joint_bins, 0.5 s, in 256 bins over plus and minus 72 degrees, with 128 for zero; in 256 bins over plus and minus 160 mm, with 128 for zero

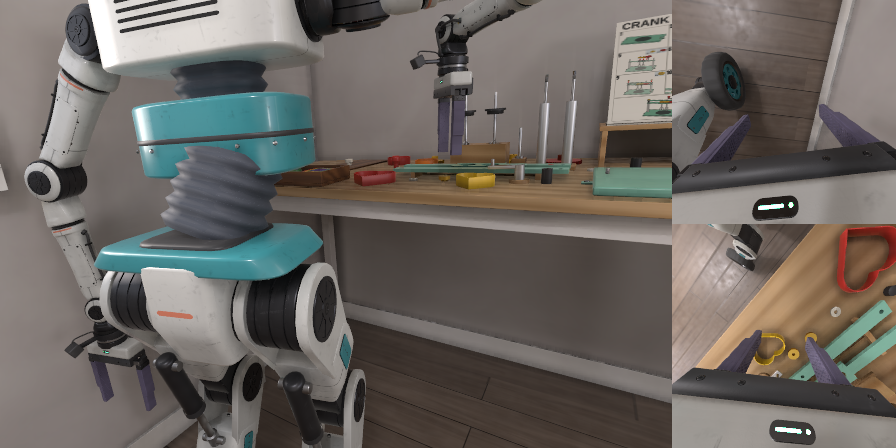R joints 107 70 -111 108 -84 83 -73, 420 -353 910, 0 3 -100, 94 35 1, 82. L joints -6 40 -78 48 12 -9 69, 41 401 361, 0 0 -100, 0 100 0, 128. Torso joints 345. Base. Camera -530 -382 988, 91 32 -26, 31 -95 -7

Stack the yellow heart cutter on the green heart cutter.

124 138 127 126 122 126 103 164 128 128 128 128 128 128 128 255 128 128 128 128
